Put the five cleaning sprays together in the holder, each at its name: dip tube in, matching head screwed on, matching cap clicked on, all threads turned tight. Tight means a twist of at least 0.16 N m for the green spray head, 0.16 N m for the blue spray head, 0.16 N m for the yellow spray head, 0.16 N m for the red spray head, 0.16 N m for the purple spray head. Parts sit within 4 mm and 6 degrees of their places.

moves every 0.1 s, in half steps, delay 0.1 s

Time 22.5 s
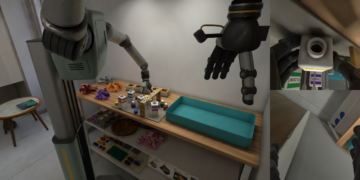C524 R561543345499600501498499600126t500425645i523574647m500574647r477574647e488457327 L523660557506574433600500508045t500533645i523469647m500470647r477470647e477542574

Lm500508498r500508498
hold
L497496499
L499484503502500499500
L499470509504500501500
L500462513513504502500
L498460513523508501500
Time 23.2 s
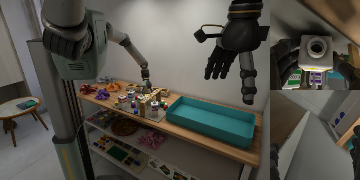C524 R561543345499600501498499600126t500425645i523574647m500574647r477574647e488457327 L523657558505576435600500508045t500533645i523469647m500470647r477470647e476537577

L498458515532510501500e486444517
L497458518534512502500
L498458520534512500500
L497460524534512500500
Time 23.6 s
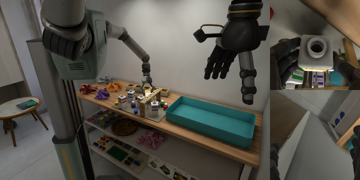C524 R561543345499600501498499600126t500425645i523574647m500574647r477574647e488457327 L523648563500589454600500500045t500533645i523470647m500470647r477470647e471526580

L498462526534512500500
L500464527535514499500
L498468528535512497500
L499468530534512495500
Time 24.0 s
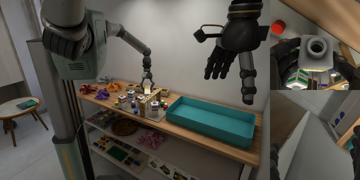C524 R561543345499600501498499600126t500425645i523574647m500574647r477574647e488457327 L523642568498597475600500492045t500533645i523470647m500470647r477470647e467522581

L499470532534512495500
L498472534534512495500
L498476534534512495500
L499478536536512493500
